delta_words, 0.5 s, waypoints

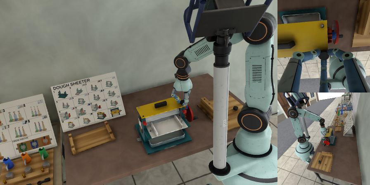R 168 749 964, 0 100 0, 96 0 -29, 22, tips 0 -18 145, 16 10 146, -16 10 146. Base. Camera 978, -5 57 82, 100 10 0

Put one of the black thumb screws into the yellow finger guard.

R right 1 down 3 cw 2 open 9t500495500i504502500m496502501 B500500500
